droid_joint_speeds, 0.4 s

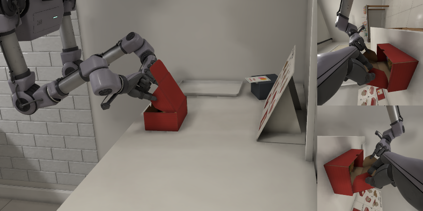R joints -3 -8 121 51 -78 -113, 482 -71 128, 78 29 -56, -23 96 18, 0, tips 15 40 124, 21 53 125, 5 45 63, -12 43 56, -28 40 51. L joints -1 -3 120 55 -78 -113, 485 83 128, 77 -31 -56, 26 95 -18, 0, tips 15 -36 124, 21 -50 125, 5 -45 63, -12 -43 55, -28 -40 51. Torso joints 477. Base. Camera 852 -1404 588, -24 91 -34, 97 23 -8

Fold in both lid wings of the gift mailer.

[-0.27, 0.16, -0.10, 0.42, 0.46, -0.88, 1.00, 0.000, 0.000, 0.000, 0.000, 0.000, 0.000, 0.000, 0.000, 0.000, 0.000, 0.000, 0.000, 0.000, 0.000, 0.000, -0.27, 0.15, -0.10, 0.42, 0.46, -0.88, 1.00, 0.000, 0.000, 0.000, 0.000, 0.000, 0.000, 0.000, 0.000, 0.000, 0.000, 0.000, 0.000, 0.000, 0.000, 0.000, 0.000, 0.000, 0.000, 0.000]
